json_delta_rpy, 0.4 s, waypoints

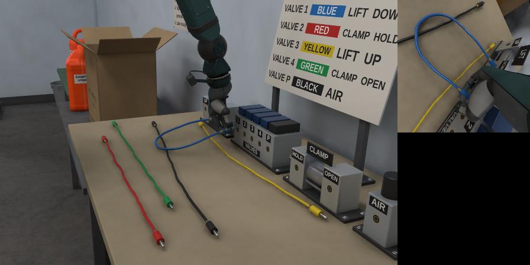R 628 47 43, 20 -58 -79, 13 82 -56, 2, tips 18 35 106, 18 58 107, 7 45 62. Base. Camera 187 -928 406, 32 89 -32, 94 -34 1

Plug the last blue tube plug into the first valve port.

{"arm": {"position": {"x": 1.8, "y": 0.9, "z": 3.6}, "rotation": {"roll": -1.1, "pitch": 7.8, "yaw": 1.0}, "grip": 0.00, "thumb": {"thumb_x": 0.8, "thumb_y": 8.1, "thumb_z": -3.4}, "index": {"index_x": 1.3, "index_y": -7.9, "index_z": -4.1}, "middle": {"middle_x": 0.0, "middle_y": 0.5, "middle_z": 0.1}}, "base": {"forward": 0.1, "left": 0.0, "turn_left": 0.0}}
